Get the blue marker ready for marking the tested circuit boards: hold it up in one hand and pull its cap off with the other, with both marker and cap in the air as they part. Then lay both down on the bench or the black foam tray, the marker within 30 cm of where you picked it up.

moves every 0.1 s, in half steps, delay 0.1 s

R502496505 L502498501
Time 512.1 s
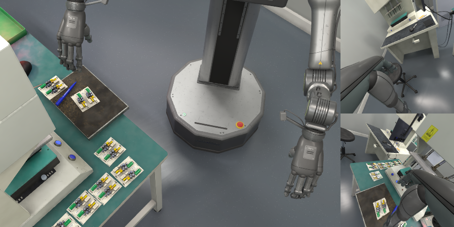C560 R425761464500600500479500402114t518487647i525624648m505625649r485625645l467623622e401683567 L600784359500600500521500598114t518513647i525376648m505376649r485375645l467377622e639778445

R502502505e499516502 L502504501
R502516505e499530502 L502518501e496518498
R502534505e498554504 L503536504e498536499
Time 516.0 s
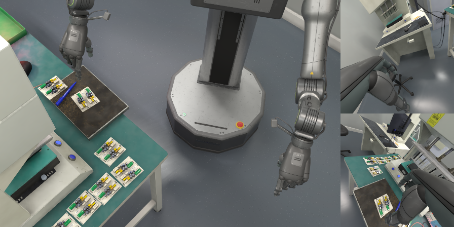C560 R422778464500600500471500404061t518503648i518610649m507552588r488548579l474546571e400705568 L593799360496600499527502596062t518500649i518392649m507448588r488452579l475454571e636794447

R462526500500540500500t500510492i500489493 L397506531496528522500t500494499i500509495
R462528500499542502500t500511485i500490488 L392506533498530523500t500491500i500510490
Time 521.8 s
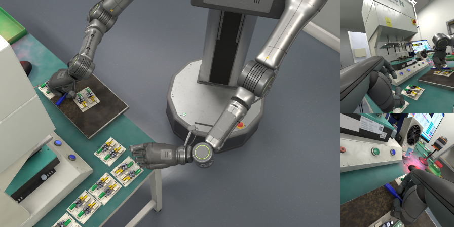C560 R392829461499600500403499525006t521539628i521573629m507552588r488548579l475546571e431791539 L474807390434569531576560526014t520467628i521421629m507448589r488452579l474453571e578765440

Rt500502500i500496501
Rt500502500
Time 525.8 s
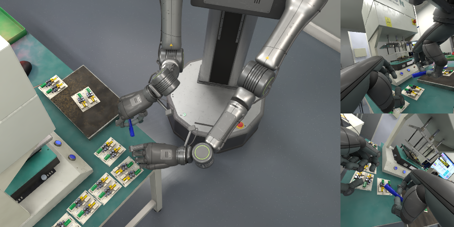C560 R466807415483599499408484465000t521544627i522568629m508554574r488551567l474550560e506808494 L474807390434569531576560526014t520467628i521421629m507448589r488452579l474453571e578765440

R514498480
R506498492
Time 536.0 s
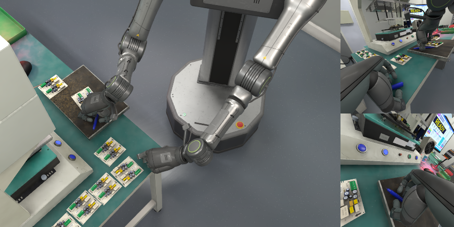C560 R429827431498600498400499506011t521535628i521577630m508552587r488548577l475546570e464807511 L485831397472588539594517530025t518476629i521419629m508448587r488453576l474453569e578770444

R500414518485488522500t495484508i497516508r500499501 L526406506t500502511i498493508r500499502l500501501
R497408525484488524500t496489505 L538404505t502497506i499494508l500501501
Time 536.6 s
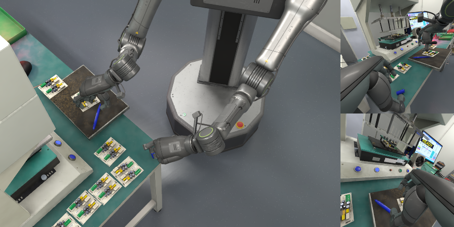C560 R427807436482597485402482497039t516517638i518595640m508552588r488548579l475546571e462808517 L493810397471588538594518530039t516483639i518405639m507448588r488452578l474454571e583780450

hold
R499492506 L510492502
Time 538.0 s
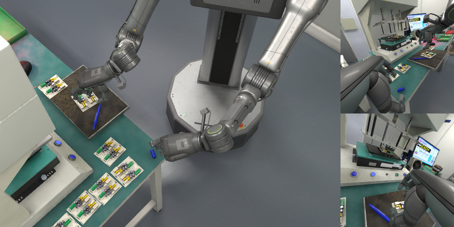C560 R425802440478596481403477495039t518517638i518595639m508552588r488548579l475546571e459808520 L498806397471588539594518530039t518483637i518405639m507448588r488452578l474454571e586781449

hold
hold
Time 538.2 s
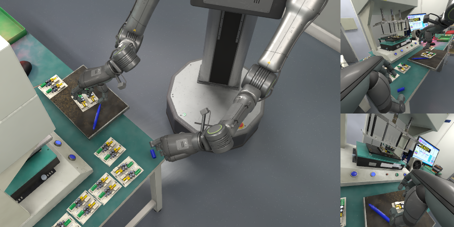C560 R425802440478596481403477495039t518517638i518595639m508552588r488548579l475546571e459808520 L498806397471588539594518530039t518483637i518405639m507448588r488452578l474454571e586781449

hold
hold
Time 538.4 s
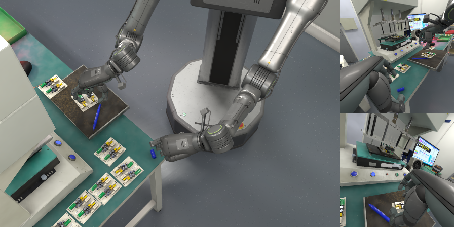C560 R425802440478596481403477495039t518517638i518595639m508552588r488548579l475546571e459808520 L498806397471588539594518530039t518483637i518405639m507448588r488452578l474454571e586781449

hold
hold
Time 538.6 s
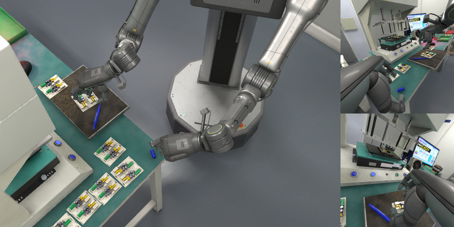C560 R425802440478596481403477495039t518517638i518595639m508552588r488548579l475546571e459808520 L498806397471588539594518530039t518483637i518405639m507448588r488452578l474454571e586781449

hold
hold
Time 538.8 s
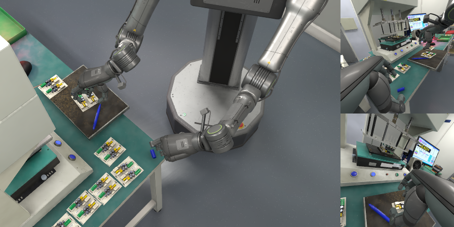C560 R425802440478596481403477495039t518517638i518595639m508552588r488548579l475546571e459808520 L498806397471588539594518530039t518483637i518405639m507448588r488452578l474454571e586781449

hold
hold
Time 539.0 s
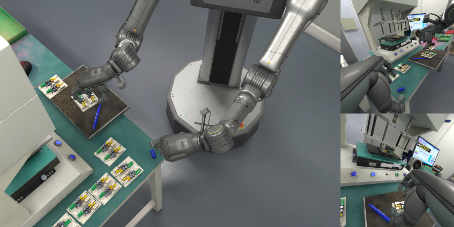C560 R425802440478596481403477495039t518517638i518595639m508552588r488548579l475546571e459808520 L498806397471588539594518530039t518483637i518405639m507448588r488452578l474454571e586781449

hold
hold
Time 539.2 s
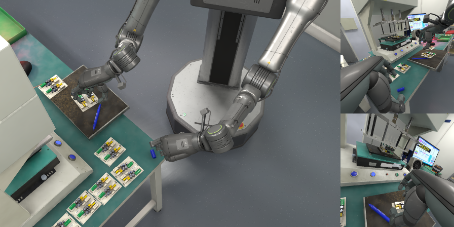C560 R425802440478596481403477495039t518517638i518595639m508552588r488548579l475546571e459808520 L498806397471588539594518530039t518483637i518405639m507448588r488452578l474454571e586781449

done
